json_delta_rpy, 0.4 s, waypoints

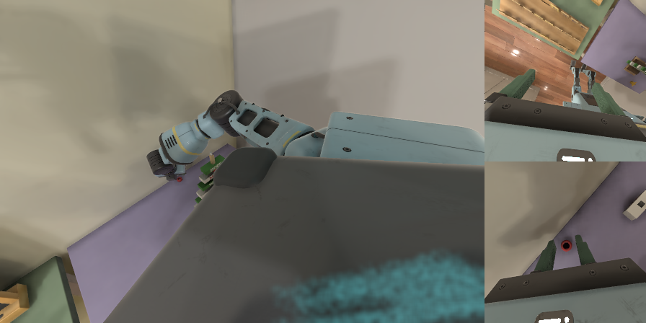R 612 -375 47, 31 -39 -87, -78 -62 0, 38. L 372 344 609, 0 0 -100, 0 -100 0, 110. Base. Head -63 45. Camera 115 -72 622, 32 -63 -71, -89 -46 0

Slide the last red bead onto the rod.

{"right": {"position": {"x": 0.7, "y": -0.7, "z": -30.2}, "rotation": {"roll": 0.0, "pitch": 0.0, "yaw": 0.1}}, "left": {"position": {"x": -0.2, "y": -0.1, "z": 0.1}}, "base": {"forward": 0.0, "left": 0.1, "turn_left": 0.0}}
